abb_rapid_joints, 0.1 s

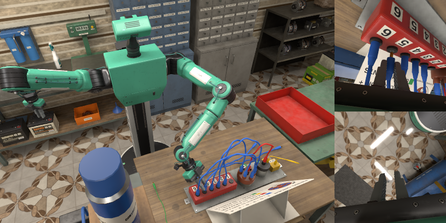R joints 136 45 78 126 75 55 40, -38 -618 239, 1 0 -100, 50 87 1, 17. L joints 92 17 -126 90 46 -73 123, 702 137 104, 61 34 -71, -50 87 0, 15. Torso joints 703. Base. Camera 1214 -220 1128, -72 25 -65, 35 93 -3
T_ROB_R: MoveAbsJ [136.0,45.0,77.6,126.3,75.5,54.9,39.7], vmax, fine, tool0;
T_ROB_R: g_MoveTo 17.3;
T_ROB_L: MoveAbsJ [92.1,16.7,-125.6,89.8,46.5,-72.6,123.1], vmax, fine, tool0;
T_ROB_L: g_MoveTo 14.6;
Set_torso [702.8];
Set_base [0.0,0.0,0.0];

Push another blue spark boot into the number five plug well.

T_ROB_L: MoveAbsJ [91.5,16.5,-125.6,89.3,46.0,-72.5,123.3], vmax, fine, tool0;
T_ROB_L: g_MoveTo 0.4;
